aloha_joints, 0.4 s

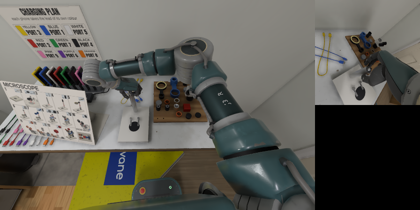R joints 93 -2 -103 80 74 -109 145, 522 78 179, 0 0 -100, 42 -91 0, 31, tips 15 23 124, 23 70 125, 6 69 125, -10 40 66, -21 39 60. Torso joints 685. Base. Head -6 55. Camera 120 -14 639, 58 -6 -81, -10 -99 0
[1.618, -0.033, -1.800, 1.405, 1.295, -1.900, 2.537, 0.32, 0.015, 0.023, 0.124, 0.023, 0.070, 0.125, 0.006, 0.069, 0.125, -0.010, 0.040, 0.066, -0.021, 0.039, 0.060, 0.685, 0.000, 0.000, 0.000, -0.103, 0.953]

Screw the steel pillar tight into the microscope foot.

[1.698, 0.153, -1.882, 1.738, 1.049, -1.532, 2.026, 0.32, 0.015, 0.024, 0.124, 0.024, 0.070, 0.125, 0.006, 0.070, 0.125, -0.010, 0.040, 0.066, -0.021, 0.039, 0.060, 0.688, 0.000, 0.000, 0.000, -0.103, 0.953]
